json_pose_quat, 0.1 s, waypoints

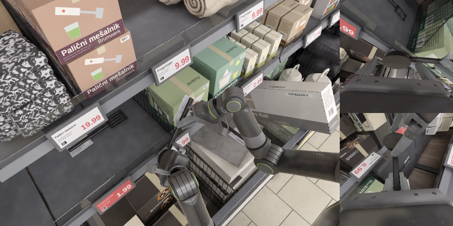R 632 12 1292, 49 63 -61, 20 60 78, 17. L 588 118 1225, 68 -26 -69, 25 -80 54, 110. Camera 271 322 2039, 47 -34 -81, -65 -76 -6
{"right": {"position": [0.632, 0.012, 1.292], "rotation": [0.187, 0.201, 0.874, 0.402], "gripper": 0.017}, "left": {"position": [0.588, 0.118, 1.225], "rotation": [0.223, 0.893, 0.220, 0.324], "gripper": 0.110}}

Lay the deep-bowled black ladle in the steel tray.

{"right": {"position": [0.633, 0.011, 1.290], "rotation": [0.191, 0.200, 0.872, 0.404], "gripper": 0.000}, "left": {"position": [0.585, 0.118, 1.227], "rotation": [0.226, 0.891, 0.219, 0.326]}}
